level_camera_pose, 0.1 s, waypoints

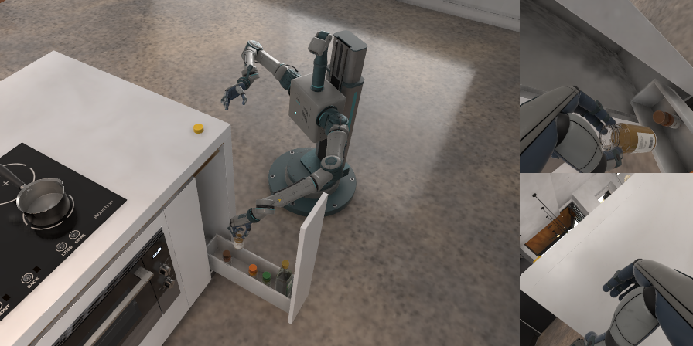R -107 1234 1553, 18 14 -97, -98 1 -19, 62, tips 15 9 122, 22 85 123, 4 86 123, -12 86 119, -28 88 105. L -84 1573 1062, -11 95 -30, 94 0 -34, 27, tips 15 -24 122, 24 -67 123, 6 -65 123, -8 -28 65, -17 -31 56. Camera 2006, 0 74 67, 100 -1 0
R473808638518514403402501481062t500500500i500500500m500500500r500500500l500500500 L479893516489595470594500466027t500500500i500500500m500500500r500500500l500500500

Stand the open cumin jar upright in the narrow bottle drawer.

R473816638518514403402501481063t500498500 L479901516489595470594500466013t501487497i499509499m500507498r500500499l500500501
